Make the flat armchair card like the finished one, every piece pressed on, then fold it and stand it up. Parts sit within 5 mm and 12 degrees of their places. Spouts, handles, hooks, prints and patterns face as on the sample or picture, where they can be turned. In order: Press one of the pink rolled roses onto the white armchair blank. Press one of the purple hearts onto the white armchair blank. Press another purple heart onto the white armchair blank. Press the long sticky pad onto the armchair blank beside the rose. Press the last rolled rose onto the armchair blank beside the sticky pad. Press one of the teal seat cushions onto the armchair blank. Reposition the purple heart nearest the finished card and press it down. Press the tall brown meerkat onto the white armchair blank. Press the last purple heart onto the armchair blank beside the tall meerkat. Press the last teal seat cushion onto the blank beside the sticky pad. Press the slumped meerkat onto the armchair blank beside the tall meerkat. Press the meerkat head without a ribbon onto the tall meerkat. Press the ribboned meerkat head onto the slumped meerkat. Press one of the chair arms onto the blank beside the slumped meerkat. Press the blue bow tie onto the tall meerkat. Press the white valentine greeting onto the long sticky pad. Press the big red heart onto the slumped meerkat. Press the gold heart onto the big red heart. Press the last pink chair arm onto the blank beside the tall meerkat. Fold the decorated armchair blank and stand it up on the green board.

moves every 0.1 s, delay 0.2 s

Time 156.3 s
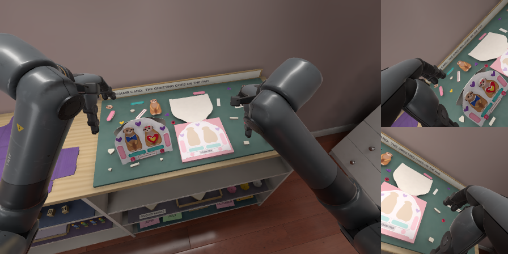C551 R540600346500600500498500600096t517487622i529606624m506607625r482607621e594608274 L444587340499600500501500400096t517513622i529394623m506393625r482393621e409609271

hold
B500500498
B500500492
B500500482
B500500473
R502500500 B500500465
L502500500 B500500458
B500500450
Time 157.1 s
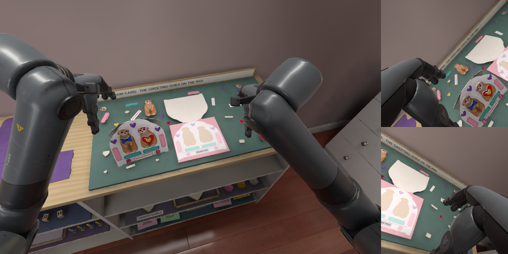C551 R540600346500600500499500600096t517487622i529606624m506607625r482607621e594608274 L444587340500600500501500400096t517513622i529394623m506393625r482393621e409609271

R501500499 L501499500 B500500444
B500500439
L501500500 B500500433
B500500428
B500500424
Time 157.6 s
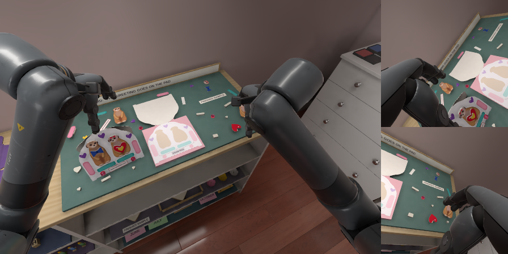C551 R540600346500600500499500600096t517487622i529606624m506607625r482607621e594608274 L444587340500600500501500400096t517513622i529394623m506393625r482393621e409609271

B500500422
B500500419
B500500418
B500500417
B500500418
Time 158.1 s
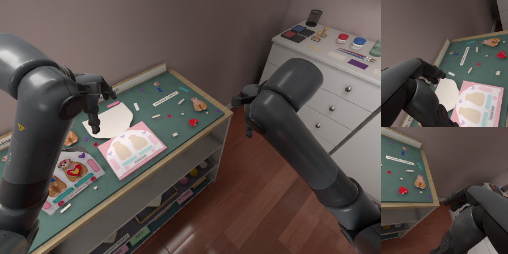C551 R540600346500600500499500600096t517487622i529606624m506607625r482607621e594608274 L444587340500600500501500400096t517513622i529394623m506393625r482393621e409609271

B500500419
B500500421
B500500424
B500500429
B500500434
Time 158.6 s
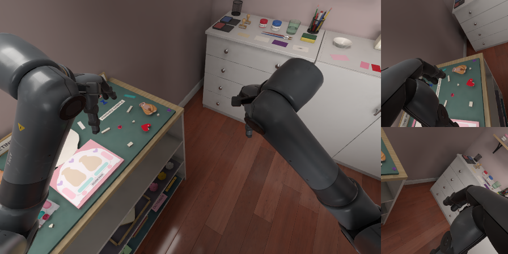C551 R540600346500600500498500600096t517487622i529606624m506607625r482607621e594608274 L444587340499600500501500400096t517513622i529394623m506393625r482393621e409609271

B500500440
B500500446
B500500453
B500500460
R499500500 B500500468
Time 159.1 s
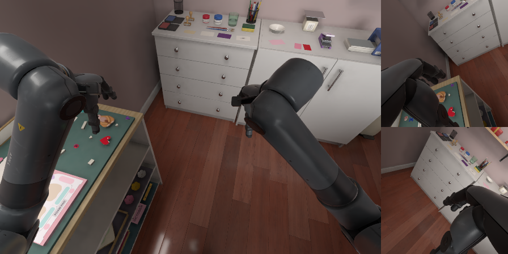C551 R540600346500600500498500600096t517487622i529606624m506607625r482607621e594608274 L444587340499600500501500400096t517513622i529394623m506393625r482393621e409609271

B500500476
L498500499 B500500484
R498500500 B500500492
B501500501
B502500509
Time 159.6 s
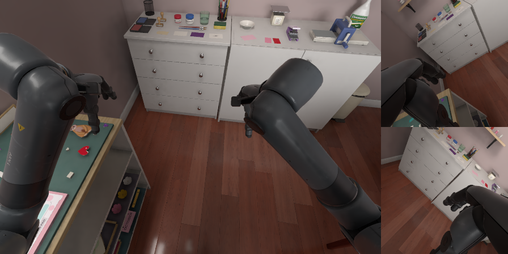C551 R540600346500600500498500600096t517487622i529606624m506607625r482607621e594608274 L444587340499600500501500400096t517513622i529394623m506393625r482393621e409609271

B504500518
B506500526
R499500501 L499500501 B507500533
L498500501 B509500539
B511500545
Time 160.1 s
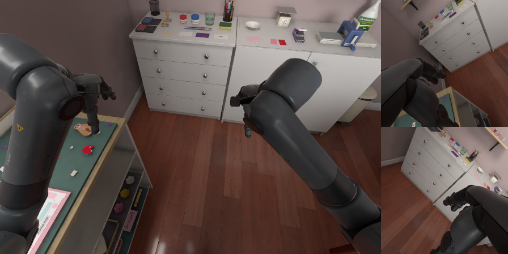C551 R540600346500600500499500600096t517487622i529606624m506607625r482607621e593608274 L444587340499600500501500400096t517513622i529394623m506393625r482393621e409609271

B513501551
B514501557
B515501562
B516501567
R499499500 L499500499 B517501572
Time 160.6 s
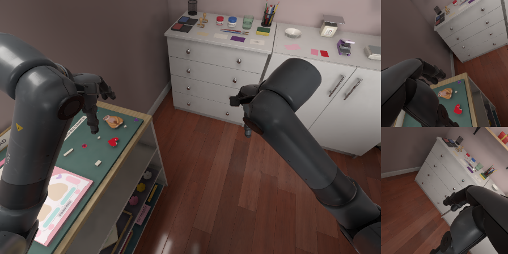C551 R540600346500600500498500600096t517487622i529606624m506607625r482607621e593608274 L444587340499600500501500400096t517513622i529394623m506393625r482393621e409609271

B518501576
R499500500 B519502579
B519502581
R499500500 L499500500 B520502582
B520502582
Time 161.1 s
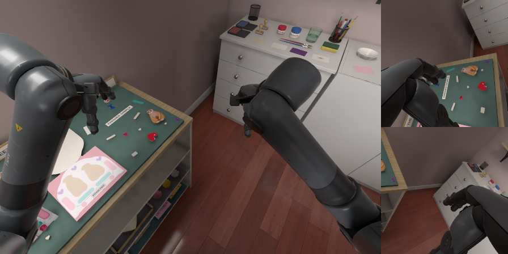C551 R539600347500600500498500600096t517487622i529606624m506607625r482607621e593608275 L444587340499600500501500400096t517513622i529394623m506393625r482393621e409609271

B520502583
B520502582
B519502579
B519502577
B518502575
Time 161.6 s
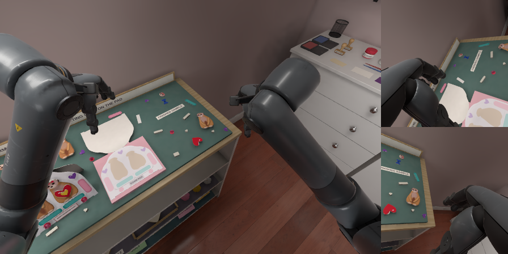C551 R539600347500600500499500600096t517487622i529606624m506607625r482607621e593608275 L443587340500600500501500400096t517513622i529394623m506393625r482393621e409609270

B518502572
B517502568
B515502563
B514501558
B513501553
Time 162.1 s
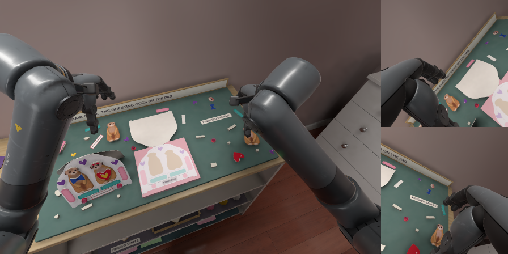C551 R539600347500600500498500600096t517487622i529606623m506607625r482607621e593608275 L443587340500600500501500400096t517513622i529394623m506393625r482393621e409609270

L501500499 B511501547
R501500499 L501500500 B510501541
B508501534
B506501528
L501499499 B504501520
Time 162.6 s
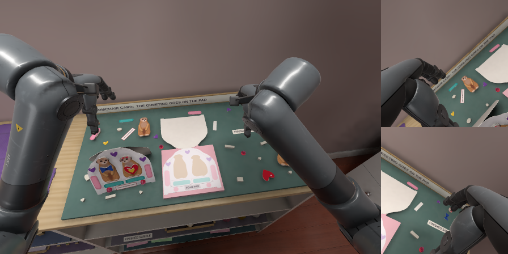C551 R540600346500600500498500600096t517487622i529606623m506607625r482607621e594608274 L444587340500600500501500400096t517513622i529394623m506393625r482393621e409609270

R501499499 B503501513
R502500499 L502500499
L502500500
hold
hold
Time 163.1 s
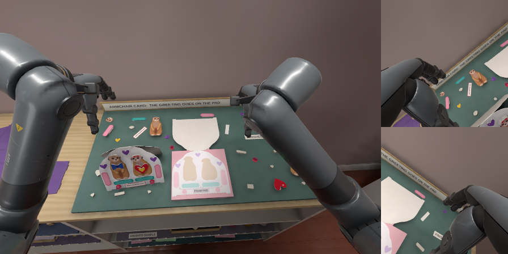C551 R540600346500600500499500600096t517487622i529606623m506607625r482607621e594608274 L444587340500600500501500400096t517513622i529394623m506393625r482393621e409609271

L499500500
hold
hold
hold
B500500500
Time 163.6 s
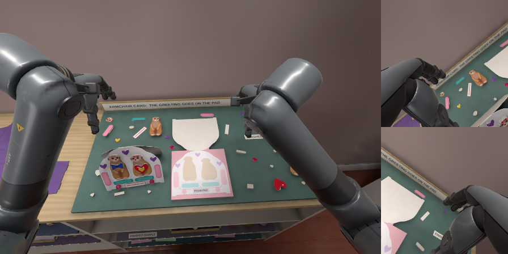C551 R540600346500600500498500600096t517487622i529606623m506607625r482607621e594608274 L444587340500600500501500400096t517513622i529394623m506393625r482393621e409609271

R500504500e500504500 L500504500e500504500
R500511500e500512500 L500511500e500511500
R500519500e500518499 L500519500e500518499
R500524500e501521497 L500524500e500522496
R500525500e501521497 L500525500e500522496
R500521500e500521499 L500522500e500521499
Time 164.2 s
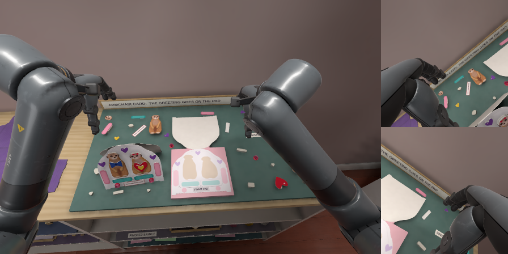C551 R540601346500600500498500600096t517487622i529606623m506607625r482607621e594608274 L444588340500600500501500400096t517513622i529394623m506393625r482393621e409609270

R500520500e500520500 L500520500e500520500
R500520500e500520500 L500520500e500520500
R500519500e500520501 L500519500e500520501
R500519500e500520501 L500519499e500520501
R500517500e500520502 L500517499e500519502
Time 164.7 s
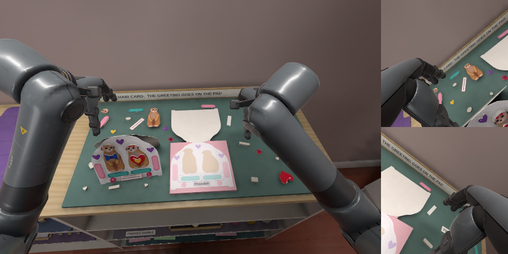C551 R540602346500600500499500600096t517487622i529606623m506607625r482607621e594609273 L444589340499600500501500400096t517513622i529394623m506393625r482393621e409610269

R500512500e499517505 L500512500e500516506
hold
hold
hold
hold
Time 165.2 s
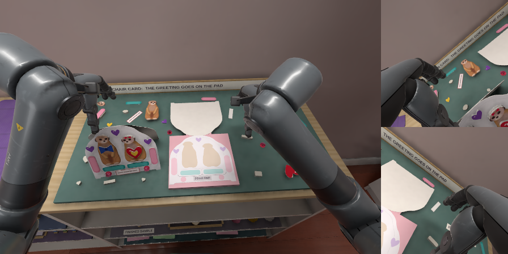C551 R540600346500600500498500600096t517487622i529606623m506607625r482607621e594608274 L444587340500600500501500400096t517513622i529394623m506393625r482393621e409609271

hold
hold
Lm500510501r500504501
Lm500534493r502523499
Li500501500m500555472r505557482
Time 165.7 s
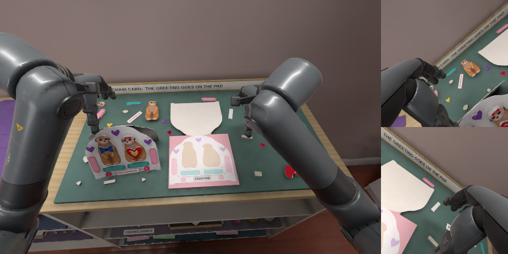C551 R540600346500600500498500600096t517487622i529606623m506607625r482607621e594608274 L444587340500600500501500400096t517513622i529394623m506393625r482393621e409609271

Lm500551457r505561457
Lm500530461r503542451
Lm500510478
hold
Lm500500494r500501494
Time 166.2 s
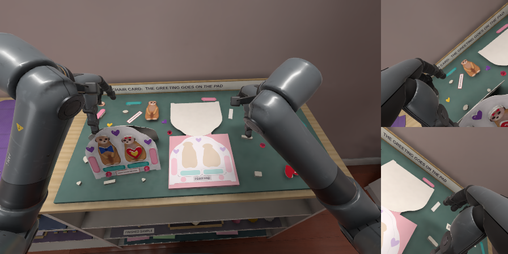C551 R540600346500600500499500600096t517487622i529606623m506607625r482607621e594608274 L444587340500600500501500400072t517513622i529395624m506454586r487459585e409609271

Lm500500496r500499495
Rm500491501r500497501
Rm500466493r502477499
Rm500444472r505443481
Ri500499500m500448457r505439456
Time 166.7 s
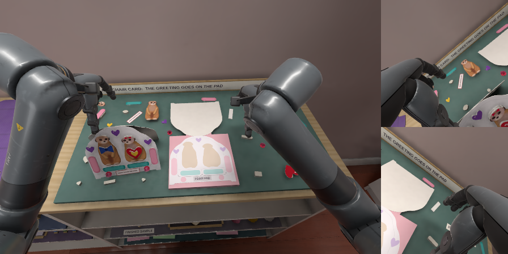C551 R540600346500600500499500600096t517487622i529606623m506606625r482606621e594608274 L444587340500600500501500400071t517513622i529395624m506456575r487460567e409609271

Rm500470461r503458450
hold
Rm500497491r500498486
Rm500500494r500500494
Rm500500496r500501496 L500499500t500496501i499509501
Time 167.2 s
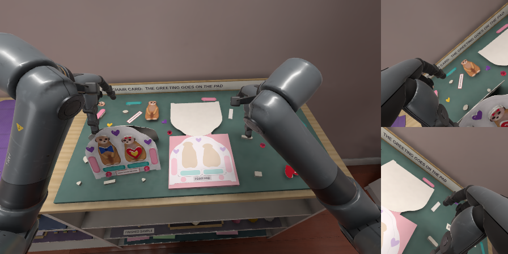C551 R540600346500600500499500600071t517487622i529605624m506544581r487540573e594608274 L444587340500600500501500400071t517513622i529395624m506456575r487460567e409609271

L500493500t500491502i499514502e491492504
L500484500t500489502i499516498e479479509
L500468500t500488500i499513492e466460517
L500461500t500489496i499512487e465452519
L500475499t500490492i499511487e480470511
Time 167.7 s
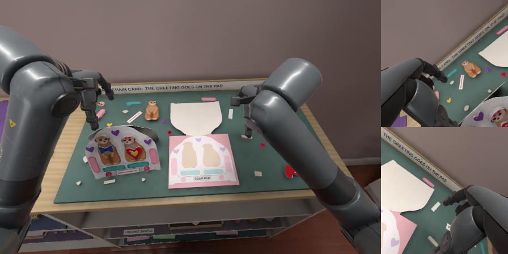C551 R540600346500600500498500600071t517487622i529605624m506544575r487540567e594608274 L444584340499600500501500400056t517505624i528408625m506456575r487460567e404605273

L500492499t500488485i499509491
Lt500489487i500503496
Lt500491492i500499499
Lt500493500i499507498m500500498r500500499
Lt500499499i500502500m500500499r500501500
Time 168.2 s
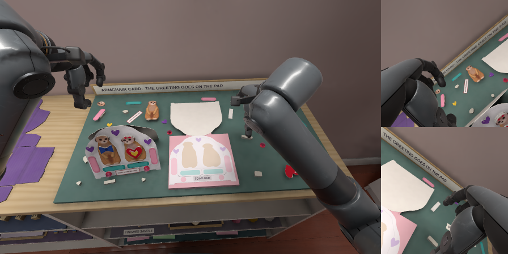C551 R540600346500600500499500600071t517487622i529605624m506544575r487540567e594608274 L444573340500600500501500400029t517487611i527425609m506456575r487460567e395592278

Lt500495498i499504499r500500499
L496503501499502501500t500503499i500497501m500500501r500500501e496498496
L487508501496506502500t500500499e489495487
L477513501494511502500i500498501e481492476
L469515499493516501500e475486467
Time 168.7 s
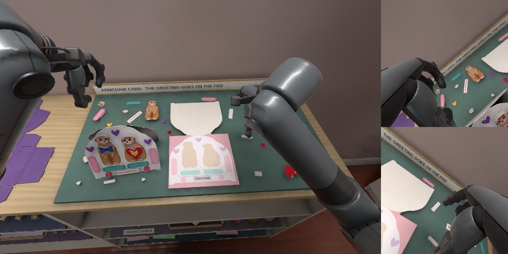C551 R540600346500600500498500600071t517487622i529605624m506544575r487540567e594608274 L443573340499600500500500400021t517480608i526428608m506456574r487460566e394591277

L464514497493520500500e472480461
L463508495496522499500e472472458
L467501494499522497500e475466458
L474493495502521496500e480463463
L481487497505519496500e485463470
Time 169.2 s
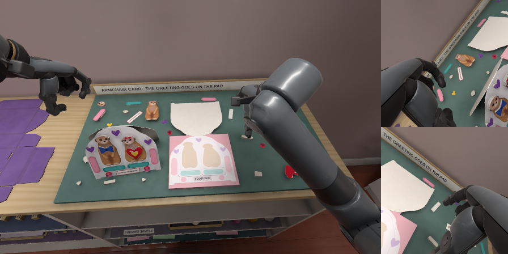C551 R540600346500600500498500600071t517487622i529605624m506544575r487540567e594608274 L427580339496599490468489406024t517481607i526426609m506456575r487460567e381582259

L489485499506515497500e490467478
L495487500505511498500e494474485
L498491501503507498500e497484492
Le499494498
hold
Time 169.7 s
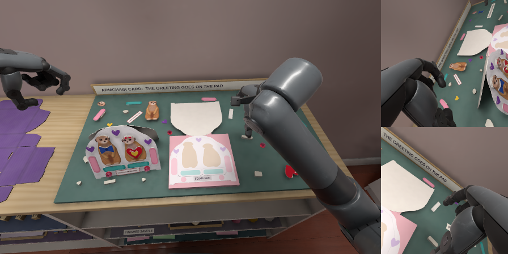C551 R540600346500600500498500600071t517487622i529605624m506544575r487540567e594608274 L418573338499600499440498420024t517481607i526426609m506456575r487460567e374564245

L500500500500500500500
hold
R500499499t500502501i499494502
R500495499t500507502i499487502
R500488500t500511502i499484499
R500477501t500510501
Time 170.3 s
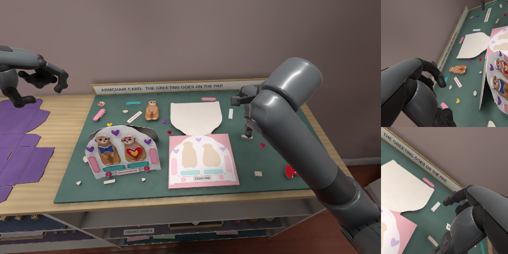C551 R540600346500600500499500600070t517487622i529604624m506544575r487540567e594608274 L418572338500600500437500422024t517481607i526426609m506456575r487460567e374562244

R500467501t500511499i499491491
R500463500t500510493i499489485e498482527
R500462500t500511489i499489487e516466526
R500462500t500512485i500496493e527455524
R501464500t500511489i500497498e525455519
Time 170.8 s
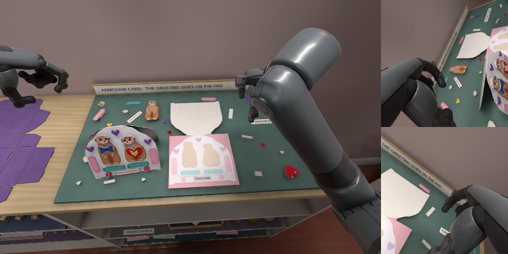C551 R540587346500600500498500600043t517504623i527582617m506544575r487540567e592603284 L418572338500600500438500422024t517481607i526426609m506456575r487460567e374562244

R501477500t500502500i500497499e514472511
R500491500t500507502i499490496m500500498r500500498e505490503
Rt500502499i500499500m500501500r500499500
Rt500501496m500500501r500500501 L500500500
Rt500498496m500500501r500500501
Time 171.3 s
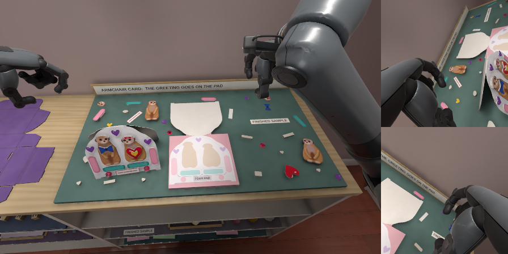C551 R540573346500600500498500600026t517516612i526573608m506544575r487540566e601586292 L418572338500600500438500422024t517481607i526426609m506456575r487460567e374562244

Rt500499498
R501501500t500501499
R507504502498499499500
R520509505496497498500e512499489
R535515507493495496500e521496480
